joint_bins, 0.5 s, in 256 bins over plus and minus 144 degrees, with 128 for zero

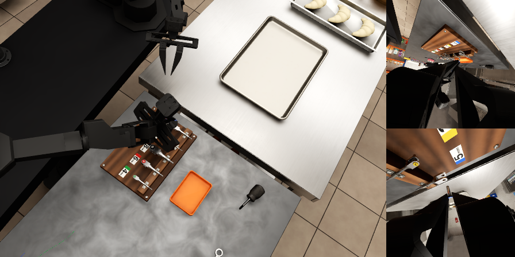R joints 47 35 67 36 35 -44, 455 60 82, 23 75 -62, -94 33 5, 7. L joints 32 -11 126 67 29 -83, 365 169 127, 36 -76 -55, 90 43 0, 15. Camera 610 -326 909, -11 43 -90, 86 49 13

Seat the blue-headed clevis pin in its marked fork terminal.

128 129 128 129 128 126 16 128 128 128 128 128 128 57
